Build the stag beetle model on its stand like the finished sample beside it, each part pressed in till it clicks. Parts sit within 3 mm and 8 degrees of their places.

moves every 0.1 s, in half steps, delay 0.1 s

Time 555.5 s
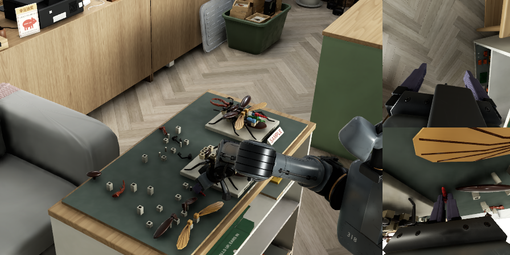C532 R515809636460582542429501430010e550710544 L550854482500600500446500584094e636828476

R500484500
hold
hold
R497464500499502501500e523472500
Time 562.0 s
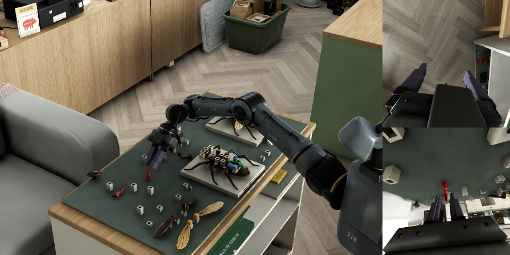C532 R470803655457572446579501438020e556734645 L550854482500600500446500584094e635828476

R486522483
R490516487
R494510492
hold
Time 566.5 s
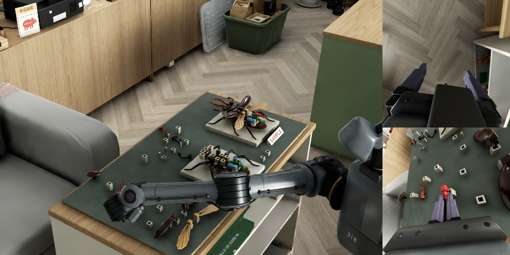C532 R461805603515564575577540450009e535740547 L550854482500600500446500584094e635828476

R497512503503500503500
R499514501
R500512500
R500512500
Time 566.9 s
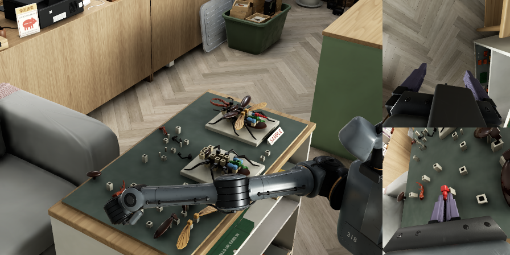C532 R461807603515563576576542450009e535742547 L550854482500600500446500584094e635828476

R500514500
R500510500
hold
hold
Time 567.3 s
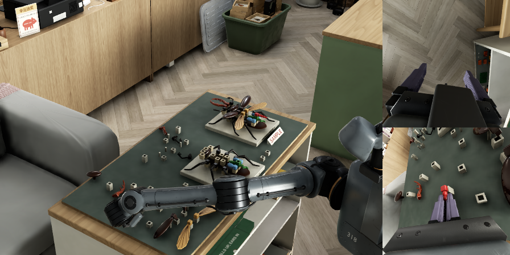C532 R461809603515563576576542450009e535743547 L550854482500600500446500584094e635828476

R500500500500500500510
hold
hold
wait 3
R499496499
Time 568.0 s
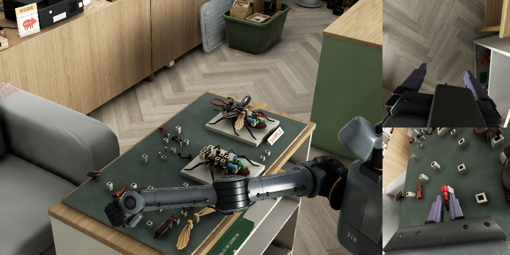C532 R461809603515563576576542450019e535743547 L550854482500600500446500584094e635828476

R495482482
R492466465500500500503
R495448470496498501500
R501440490490498502500
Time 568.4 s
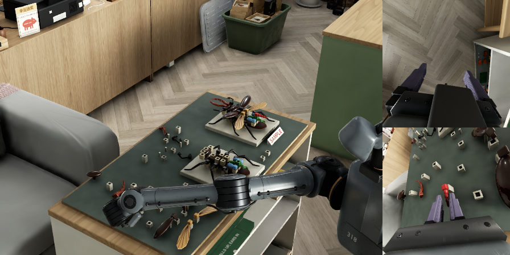C532 R460804599514564576576542450019e536738546 L550854482500600500446500584094e635828476

R506460508475494503500
R507488518456492505500
R509502522448490505500
R510504521443490504500e508418572
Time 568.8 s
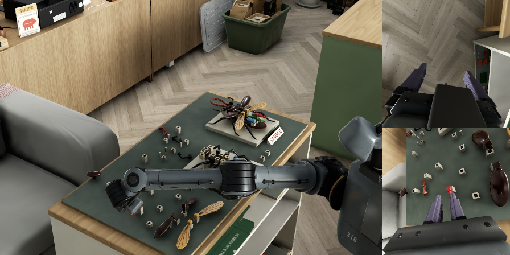C532 R461797601509580559578531445022e538723552 L550854482500600500446500584094e636828476

R513504518442490505500
R510504518442490505500
R512502520443490504500
R510500518448490505500
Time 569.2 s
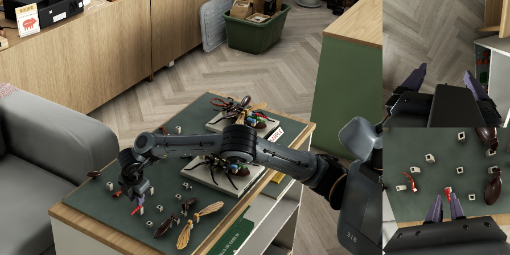C532 R464798605503598520581509443022e539709574 L550854482500600500446500584094e636828476

R507500510468494505500
hold
R500500497499500499500
hold
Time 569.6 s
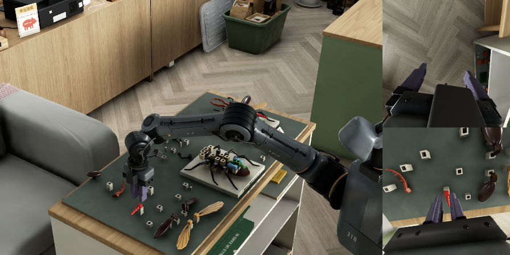C532 R465798606500600500583500445022e540707583 L550854482500600500446500584094e636828476

R500500503500500500500
hold
R500500500501500499500
R499504496510500493500
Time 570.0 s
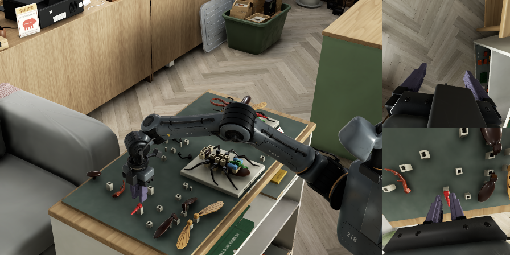C532 R465798607500600500583500445022e540707584 L550854482500600500446500584094e635828476

R496510496517500488500
R497516497514500491500
R500524500
R503528503
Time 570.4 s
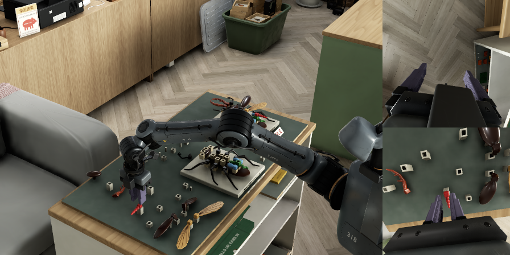C532 R464800606506599509583500445022e538711580 L550854482500600500446500584094e635828476

R503530506
R500522503
R500514500
hold
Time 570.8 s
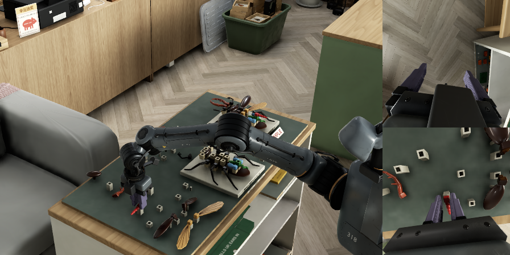C532 R465806607507599509583500445022e536714579 L550854482500600500446500584094e635828476

hold
R500500500500500500478
R500500500
hold
hold
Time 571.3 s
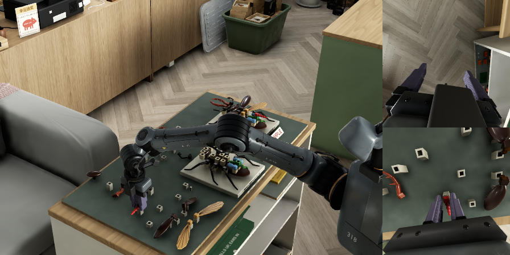C532 R465807607507599509583500445022e536714579 L550854482500600500446500584094e635828476

hold
hold
R499498501
R499492501
R499484501
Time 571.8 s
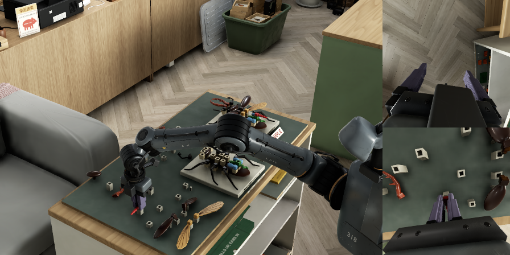C532 R465807607507599509583499445013e536714580 L550854482500600500446500584094e635828476

R499476501
R500472500
R500480500
hold
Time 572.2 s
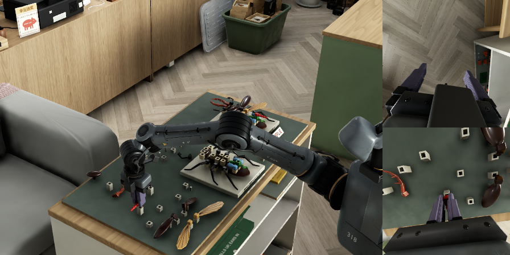C532 R465801607506599509583500445013e538711580 L550854482500600500446500584094e635828476

hold
hold
R543496525497478500500
R586490550497456500500
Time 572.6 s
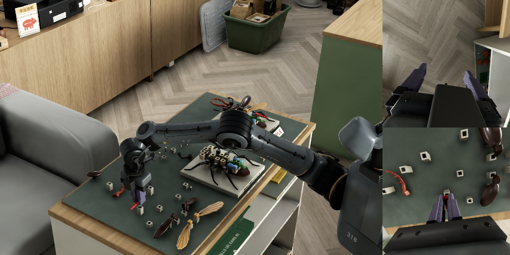C532 R468801609506599509587499451013e539709578 L550854482500600500446500584094e635828476

R601486559497450500500
R603486561496448499500
R601486559496448499500
R600486558497448497500
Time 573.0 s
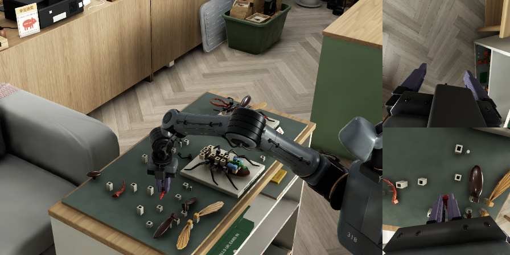C532 R491798622502600507599499488013e545702569 L550854482500600500446500584094e635828476

R600488558497448497500
R600488558496448499500
R601488559496448499500
R600488561496448499500
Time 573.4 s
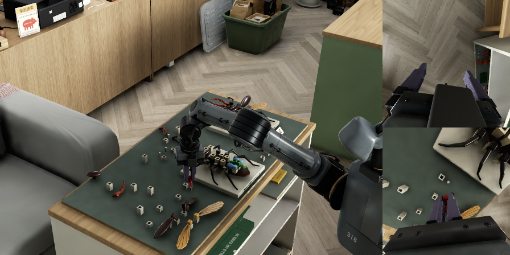C532 R513795635500600505596499527013e546701567 L550854482500600500446500584094e635828476

R599488559496448499500
R600486558496448499500
R600486558499448499500
R600488558499448499500
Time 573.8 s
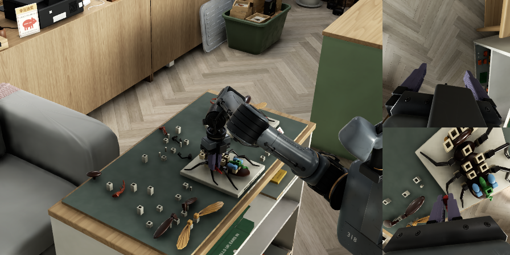C532 R535792648499600502578500562013e545701574 L550854482500600500446500584094e635828476

R598490556497450497500
R590492551497454497500
R556496529497472497500
R517500508500490497500
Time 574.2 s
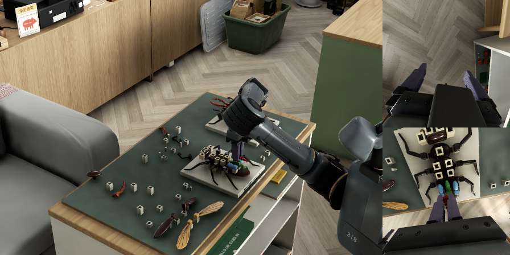C532 R553790658500600500556500583013e544702586 L550854483500600500446500584094e636828476

hold
hold
hold
hold
